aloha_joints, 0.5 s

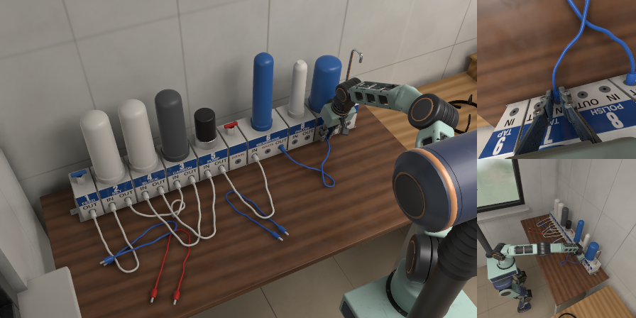R joints 36 67 39 67 -46 43 8, 719 -170 55, 30 0 -95, -1 100 0, 14. Torso joints 407. Base. Camera -316 605 1298, 62 -26 -74, -39 -92 -1
[0.625, 1.176, 0.687, 1.162, -0.794, 0.745, 0.132, 0.10, 0.407, 0.000, 0.000, 0.000]

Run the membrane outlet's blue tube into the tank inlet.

[0.608, 1.201, 0.693, 1.105, -0.793, 0.731, 0.117, 0.00, 0.407, 0.000, 0.000, 0.000]
